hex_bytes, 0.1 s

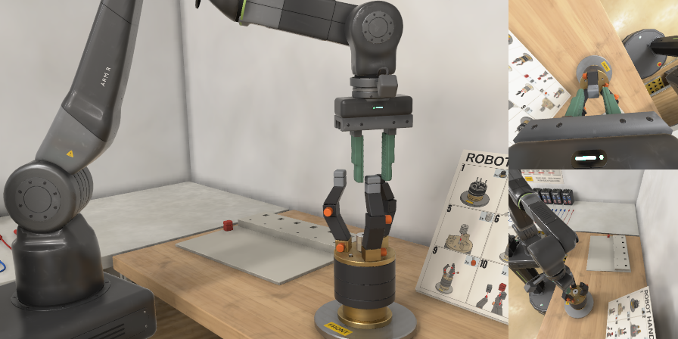R 180 187 880, 0 100 2, -99 0 -12, 34. Base. Camera 466, -1 19 98, 100 4 0

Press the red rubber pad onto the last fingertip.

7F1804762800800800B02800800800
